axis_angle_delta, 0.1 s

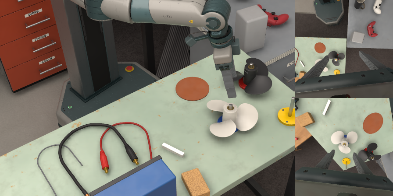R 846 -105 987, 17 15 -97, -64 77 0, 76. L 645 191 1134, 0 0 -100, 0 100 0, 128. Camera 1471 -934 1986, -55 44 -71, 67 74 -6

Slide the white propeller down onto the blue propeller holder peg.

right position: 0.0 0.1 1.3; rotation: -0.58 0.72 0.37 0.1
left position: 0.0 0.0 0.0
